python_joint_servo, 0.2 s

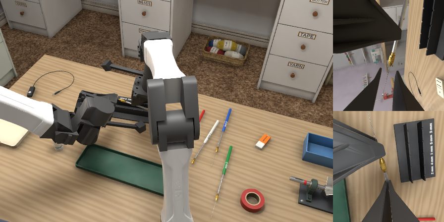R joints 22 24 76 71 84 107, 435 -81 926, 10 16 -98, 99 9 12, 3. L joints 59 17 119 -14 159 100, 421 -25 938, 96 22 -19, -25 29 -92, 22. Camera -261 -332 1642, 68 15 -71, 23 -97 2
right.servo_j([0.391, 0.424, 1.330, 1.232, 1.466, 1.874])
right.gripper.move(0.003)
left.servo_j([1.032, 0.295, 2.074, -0.240, 2.771, 1.754])
left.gripper.move(0.022)

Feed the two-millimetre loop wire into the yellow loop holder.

right.servo_j([0.391, 0.424, 1.330, 1.232, 1.461, 1.874])
right.gripper.move(0.000)
left.servo_j([1.032, 0.296, 2.074, -0.240, 2.766, 1.751])
left.gripper.move(0.026)
